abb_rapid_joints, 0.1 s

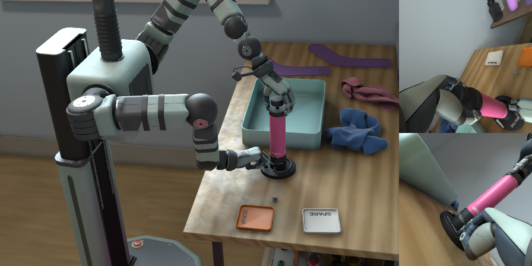R joints 96 -15 23 102 -30 77 -52, 472 106 19, 55 31 -77, 67 37 64, 0, tips 18 37 67, 15 39 104, 5 36 63, -8 34 56. L joints 149 22 33 117 30 -1 -17, 505 126 220, -1 0 -100, -97 26 1, 44, tips 13 -11 105, 18 -69 105, 3 -67 106, -10 -63 102. Torso joints 670. Base. Camera 831 -1401 1158, -30 79 -54, 95 31 -7
T_ROB_R: MoveAbsJ [96.4,-14.6,22.7,102.4,-29.8,77.4,-52.2], vmax, fine, tool0;
T_ROB_R: g_MoveTo 0.0;
T_ROB_R: Set_thumb [17.5,36.8,67.4];
T_ROB_R: Set_index [14.6,38.7,104.0];
T_ROB_R: Set_middle [5.0,36.5,62.8];
T_ROB_R: Set_ring [-8.0,34.1,55.9];
T_ROB_L: MoveAbsJ [148.8,22.0,33.3,117.5,30.0,-1.2,-17.4], vmax, fine, tool0;
T_ROB_L: g_MoveTo 44.3;
T_ROB_L: Set_thumb [12.7,-11.3,104.5];
T_ROB_L: Set_index [17.7,-69.3,105.4];
T_ROB_L: Set_middle [2.6,-67.2,105.9];
T_ROB_L: Set_ring [-10.5,-63.0,102.3];
Set_torso [670.2];
Set_base [0.0,0.0,0.0];

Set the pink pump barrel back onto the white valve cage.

T_ROB_R: MoveAbsJ [95.6,-14.7,22.4,101.9,-29.4,76.9,-52.3], vmax, fine, tool0;
T_ROB_R: Set_thumb [17.6,37.1,67.2];
T_ROB_R: Set_index [14.5,32.2,101.3];
T_ROB_R: Set_middle [5.0,36.4,62.7];
T_ROB_R: Set_ring [-8.0,34.1,55.8];
T_ROB_L: MoveAbsJ [146.9,29.9,29.8,113.0,16.7,-12.6,-48.4], vmax, fine, tool0;
T_ROB_L: g_MoveTo 29.4;
T_ROB_L: Set_thumb [13.0,-27.8,102.2];
T_ROB_L: Set_index [17.8,-63.6,105.4];
T_ROB_L: Set_middle [3.7,-55.9,103.5];
T_ROB_L: Set_ring [-10.5,-62.8,102.2];
